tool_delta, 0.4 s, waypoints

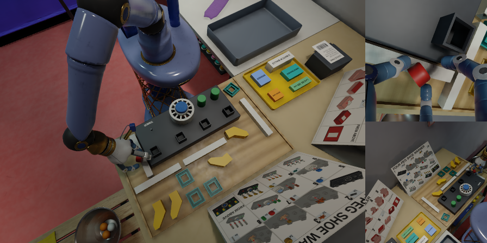R -200 668 141, 42 91 -4, 36 -21 -91, 48, tips 0 -32 147, 28 16 146, -28 16 146. Base. Camera 726, -6 92 40, 100 6 0

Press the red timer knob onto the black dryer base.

R500500500500500500478t500509500i489494500m510494500 B500500500
